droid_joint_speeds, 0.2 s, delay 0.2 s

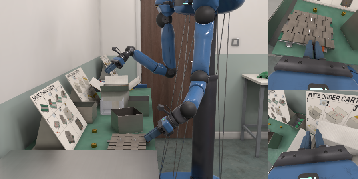R joints 22 -13 138 23 -74 157, 484 -285 267, 82 8 -57, 10 -99 1, 19. L joints 43 15 65 55 -68 93, 562 428 42, 72 -38 -58, -47 -88 -1, 11. Torso joints 791. Base. Camera 1148 1506 512, -43 -88 -19, -90 44 -1

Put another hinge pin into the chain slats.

[0.00, 0.00, 0.01, 0.00, 0.00, 0.00, 0.80, 0.00, 0.00, -0.01, 0.00, 0.01, -0.01, 0.74, 0.000, 0.000, 0.000, 0.00]
